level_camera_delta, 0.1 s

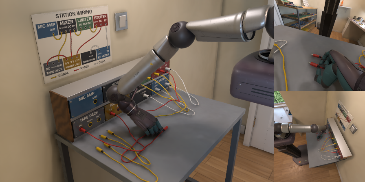R 57 597 915, 31 89 34, 74 0 -67, 6, tips 18 32 106, 18 62 108, 6 43 74, -10 40 66, -21 39 60. Base. Camera 594, -1 41 91, 100 3 0

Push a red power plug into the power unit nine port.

R500501500500500500499t500502500i501497500m500500500r500500499l499500500 B500500500
